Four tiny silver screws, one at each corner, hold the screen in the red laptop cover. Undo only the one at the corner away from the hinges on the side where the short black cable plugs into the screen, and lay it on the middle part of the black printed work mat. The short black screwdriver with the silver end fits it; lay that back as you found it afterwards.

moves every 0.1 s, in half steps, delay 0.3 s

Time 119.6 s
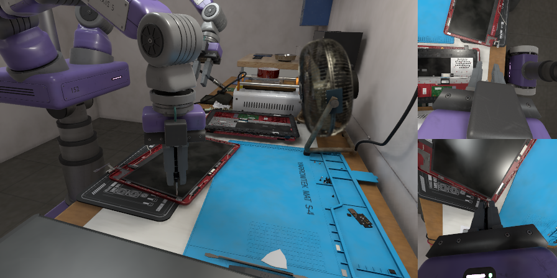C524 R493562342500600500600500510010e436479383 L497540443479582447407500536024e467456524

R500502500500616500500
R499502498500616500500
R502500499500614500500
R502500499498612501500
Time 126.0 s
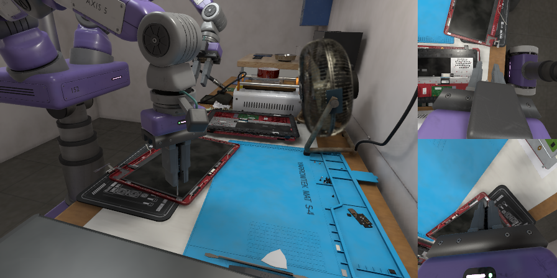C524 R493562341500600500417500445010e430482376 L497540443479582447407500536024e467456524

R498498501500614500500
R498500501500614500500
R500502500500616500500
R500500500500616500500
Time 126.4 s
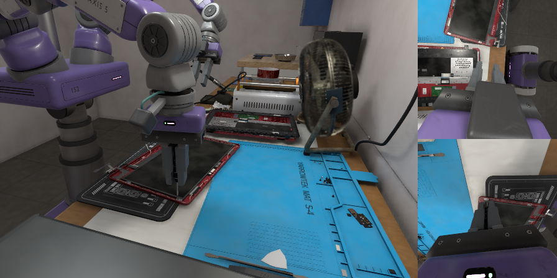C524 R493562341500600500403500523010e431481377 L497540443479582447407500536024e467456524

R498500501500616500500
R498500501500614500500
R500500500500614500500
R501500502500616500500
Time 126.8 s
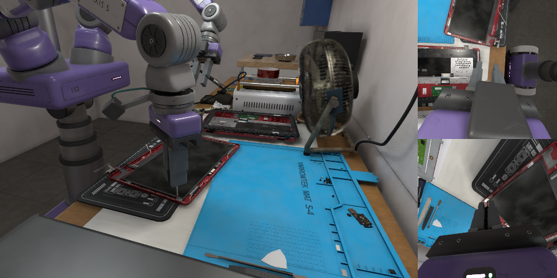C524 R493563341500600500455500589010e432480378 L497540443479582447407500536024e467456524

R501500502500616500500
R500500500500614500500
R500500500502614499500
R500500500502616499500
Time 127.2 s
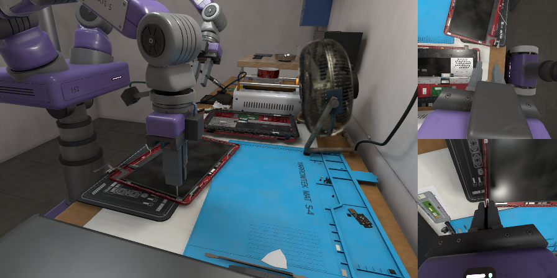C524 R493562341500600500539500592010e434479381 L497540443479582447407500536024e467456524

R500500500500616500500
R503500501500614500500
R503500501500614500500
R500500500500616500500
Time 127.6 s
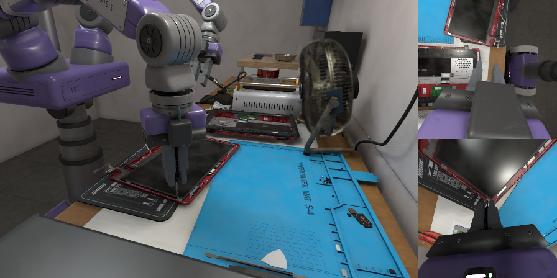C524 R493563341500600500595500530010e435479382 L497540443479582447407500536024e467456524

R500500500500616500500
R500502500500616500500
R502502499500614500500
R500500500500614500500
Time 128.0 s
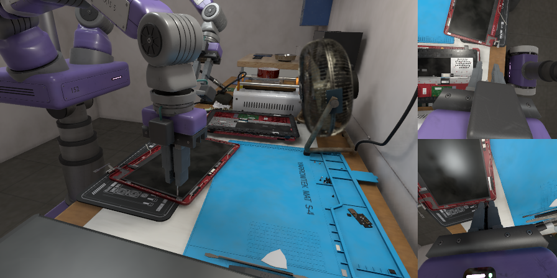C524 R493562342500600500585500447010e437479385 L497540443479582447407500536024e467456524

R499500498500614500500
R500500500500604500500
R500502500500590500500
R500502500500568500500
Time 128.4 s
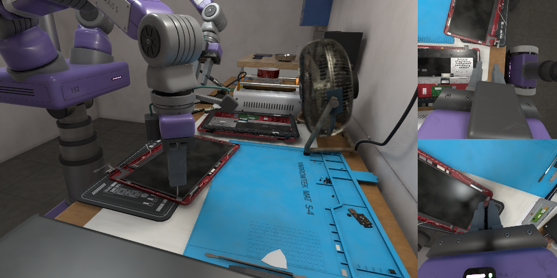C524 R493563341500600500515500401010e438480387 L497540443479582447407500536024e467456524

R499502498500546500500
R500502500500522500500
R500504500
R500506500500502500500
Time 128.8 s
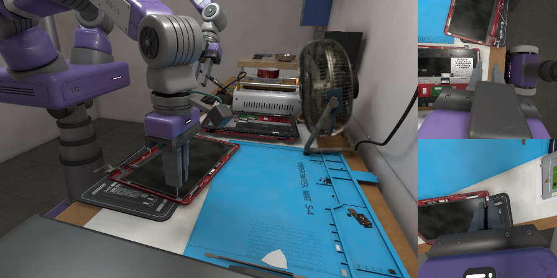C524 R493563341500600500456500410010e439480388 L497540443479582447407500536024e467456524

R500506500
hold
R500506500
hold
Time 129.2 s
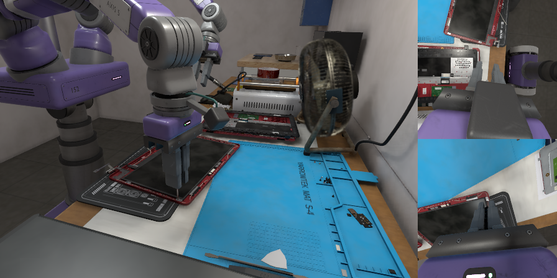C524 R493564341501600500450500413010e440481388 L497540443479582447407500536024e467456524

hold
R500510500
R500516500501496502500
R500516500501484502500
R498518501500468500500
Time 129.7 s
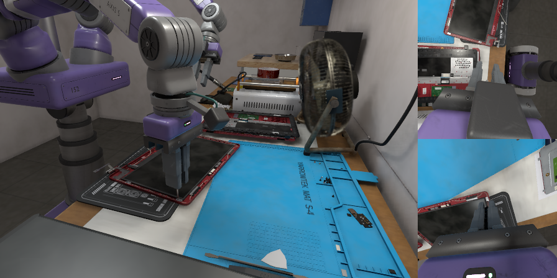C524 R493564341500600500450500413010e440481388 L497540443479582447407500536024e467456524

R498518501500446500500
R498518501500424500500
R498518501501406502500
R498518501501396502500
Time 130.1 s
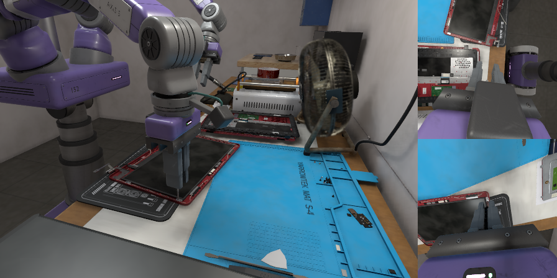C524 R493564341500600499465500406010e439482388 L497540443479582447407500536024e467456524

R498518501501392502500
R498518501503390501500
R497518502503388501500
R497518502501388502500
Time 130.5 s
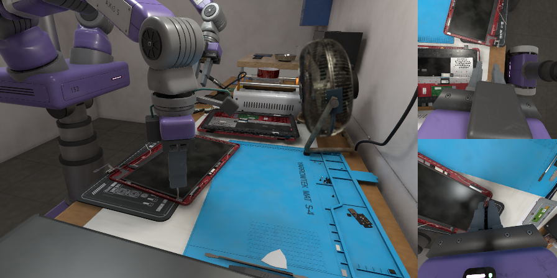C524 R493564341500600499533499406010e439481387 L497540443479582447407500536024e467456524

R497518502501390502500
R497518502501390502500
R497518502501390502500
R497518502501388502500
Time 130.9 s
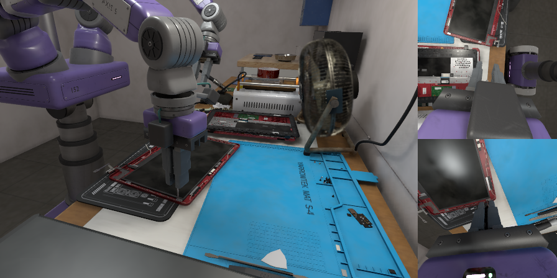C524 R493564341500600499591499459010e437480385 L497540443479582447407500536024e467456524

R498518501503388501500
R498518501503390501500
R498518501501390502500
R498518501501388502500
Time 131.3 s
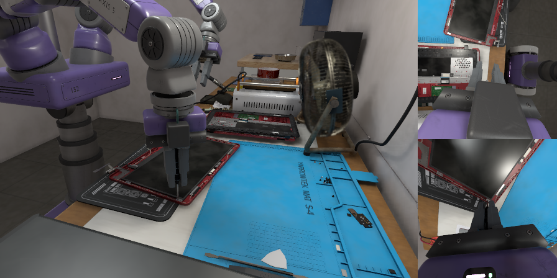C524 R493564341501600499593500538010e436479383 L497540443479582447407500536024e467456524

R498518501501388502500
R498518501501390502500
R498518501501390502500
R498518501501388502500
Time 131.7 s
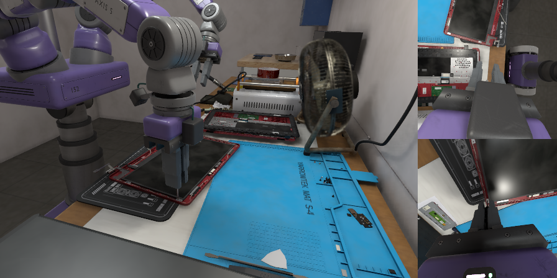C524 R493564341500600500537500593010e434480381 L497540443479582447407500536024e467456524

R498518501501388502500
R498518501503390501500
R498518501503390501500
R498518501501388502500
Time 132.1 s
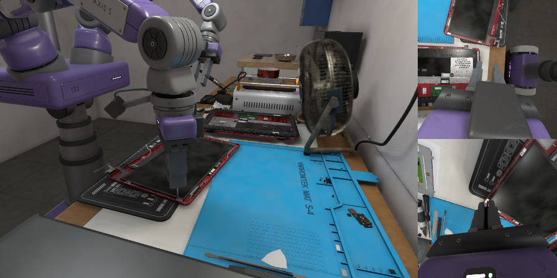C524 R493564341500600499458501591010e433481379 L497540443479582447407500536024e467456524

R498518501500388500500
R498518501500390500500
R498518501501390502500
R498518501501390502500
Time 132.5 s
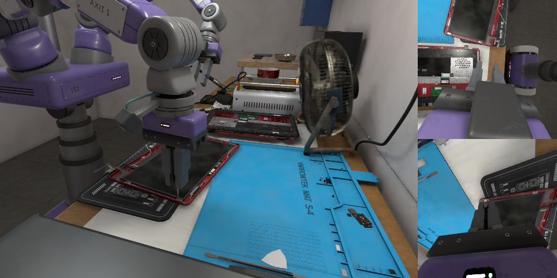C524 R493564341500600499406500533010e432482378 L497540443479582447407500536024e467456524

R498518501501398502500
R498518501501412502500
R498518501501434502500
R498518501501454502500
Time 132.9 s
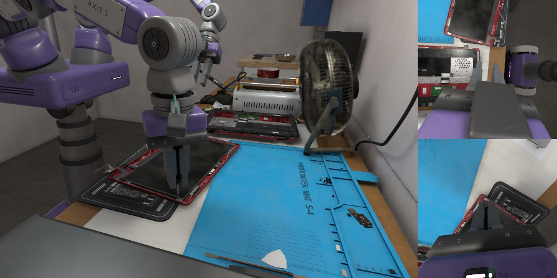C524 R493564341501600499410500456010e431483376 L497540443479582447407500536024e467456524

R498518501501474502500
hold
hold
R498506501
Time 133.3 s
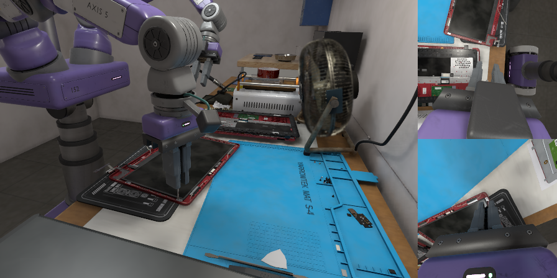C524 R493564341500600500436500423010e430484376 L497540443479582447407500536024e467456524

R498498501500500500500
R498494501500514500500
R498494501500532500500
R500496500500556500500
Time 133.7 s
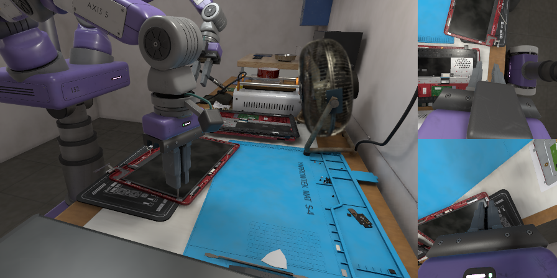C524 R493563341500600500438500422010e430484376 L497540443479582447407500536024e467456524

R502498499500580500500
R499500498500598500500
R500500500500610500500
R500498500500614500500
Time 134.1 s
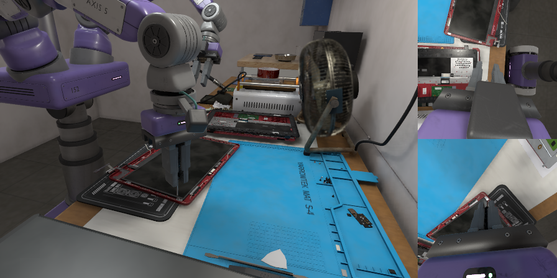C524 R493563341500600500416500445010e430482376 L497540443479582447407500536024e467456524

R498500501500614500500
R498500501500614500500
R498500501500616500500
R500500500500616500500
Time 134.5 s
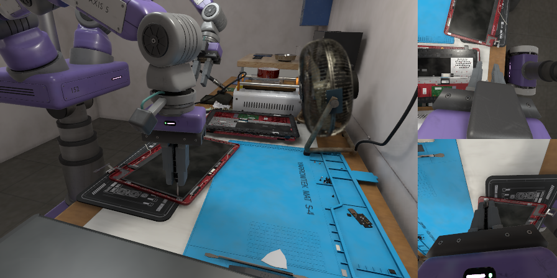C524 R493562341500600500403500524010e431481377 L497540443479582447407500536024e467456524

R500500500500616500500
R501500502500614500500
R498500501500614500500
R498500501500616500500
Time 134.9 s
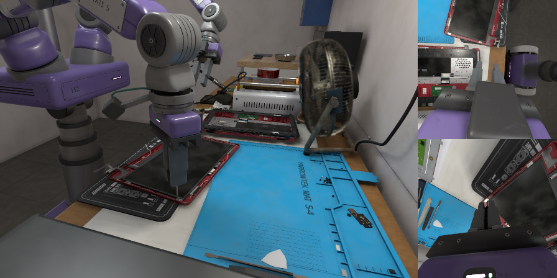C524 R493562341500600500456500590010e432480379 L497540443479582447407500536024e467456524

R500500500500616500500
R501502502500616500500
R501500502500614500500
R500500500500614500500
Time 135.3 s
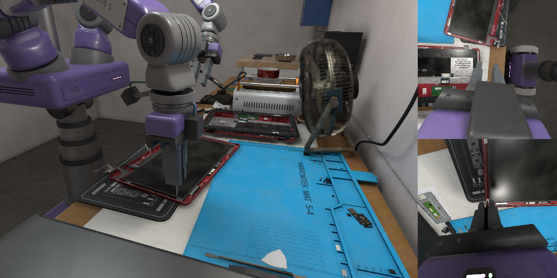C524 R492562341500600500540500592010e434479381 L497540443479582447407500536024e467456524

R502500499500616500500
R503500501500616500500
R500500500500616500500
R500502500500614500500
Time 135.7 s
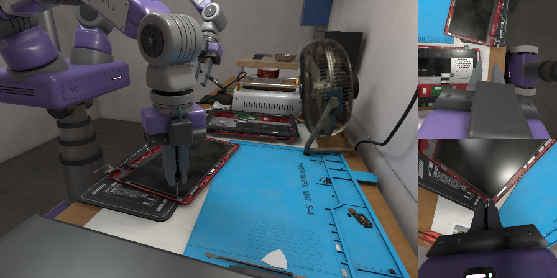C524 R493563342500600500595500530010e436479383 L497540443479582447407500536024e467456524

R500502500500612500500
R500502500499604498500
R502500499499592498500
R502498499500568500500
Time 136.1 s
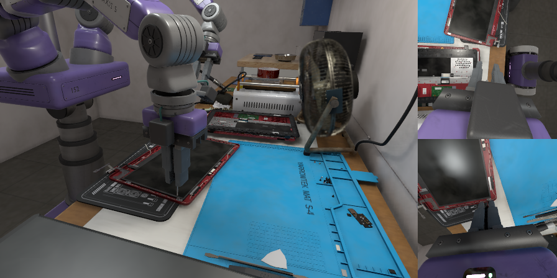C524 R493563342500600500585501447010e437480385 L497540443479582447407500536024e467456524

R500500500500544500500
R500504500500524500500
R500504500
R500506500
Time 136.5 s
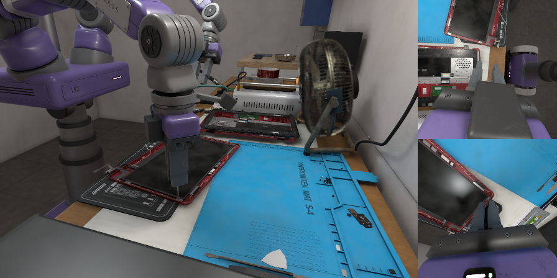C524 R493563342500600500539500408010e438480386 L497540443479582447407500536024e467456524

R500508500
hold
hold
hold
